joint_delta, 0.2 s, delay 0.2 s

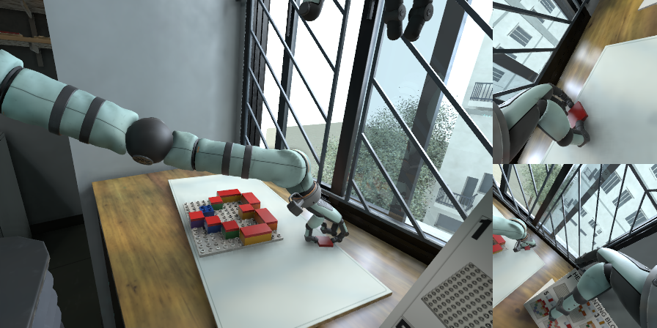R joints 128 79 -79 118 -119 102 -143, 469 -171 402, 0 0 -100, 100 0 0, 81, tips 13 -10 103, 18 89 104, 3 90 105. L joints 74 10 -39 37 55 -57 24, 696 13 6, 0 1 -100, -90 44 0, 16, tips 14 -19 90, 14 -59 91, 5 -37 56. Torso joints 188. Camera 296 -316 356, 47 82 -33, 88 -48 5

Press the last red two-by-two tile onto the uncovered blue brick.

R501500500501500501500500t500500500 L496523510569508436542485t500498500i501504499m500499498
